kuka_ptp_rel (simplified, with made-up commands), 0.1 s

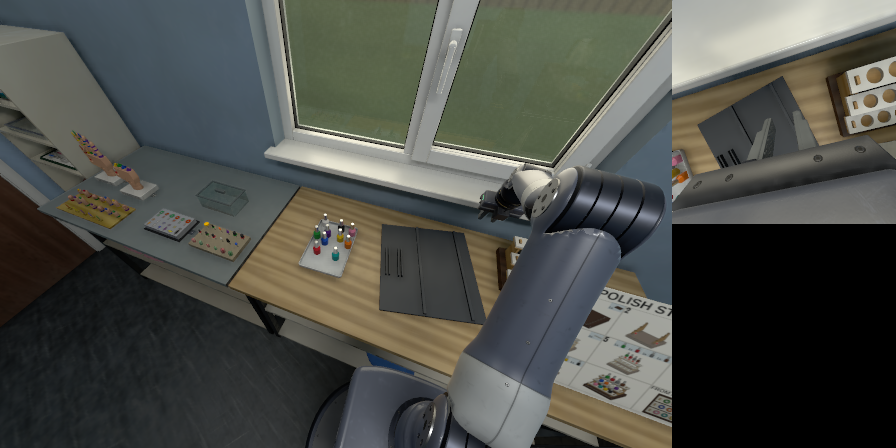R joints 12 52 60 5 47 -13, 696 -116 224, 35 -1 -94, -3 -100 0, 28. Torso joints 547. Base. Camera 16 178 810, 63 22 -75, 32 -95 0

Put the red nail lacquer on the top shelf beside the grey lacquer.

PTP_REL {A1 -2.19, A2 -1.13, A3 3.07, A4 -0.98, A5 -2.07, A6 2.68}
